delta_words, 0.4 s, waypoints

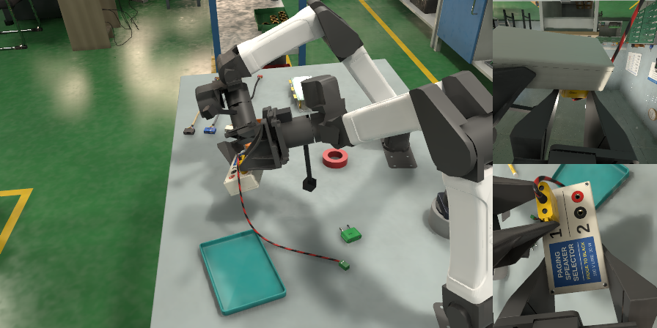R -33 585 800, 21 67 -71, -90 41 13, 65. L -34 545 750, -98 21 3, -7 -17 -98, 37. Camera 701, -4 59 81, 100 6 0

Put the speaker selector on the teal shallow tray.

R right 1 down 2 tipaway 1 close 10 L right 1 down 2 near 1 tipaway 1 tipright 1 close 10
